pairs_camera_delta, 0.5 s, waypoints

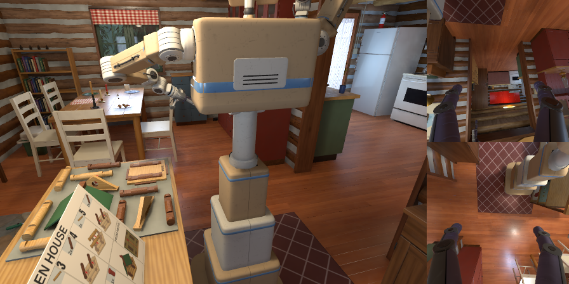R 430 -447 1210, 0 92 40, -97 10 -21, 126, tips 0 -74 146, 0 74 147. L -86 -209 1301, 78 32 53, -40 -39 83, 126, tips 0 75 146, 0 -74 147. Base. Camera 635, -1 -92 -40

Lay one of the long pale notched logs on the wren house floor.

R: position x=-1 y=+0 z=-1 rotation rx=+0.0 ry=+0.0 rz=-0.1 index index_x=+0 index_y=+0 index_z=+0 | L: position x=-252 y=+73 z=+36 rotation rx=-6.8 ry=-50.8 rz=-10.8 | base forward=+0 left=+0 turn_left=+0.0
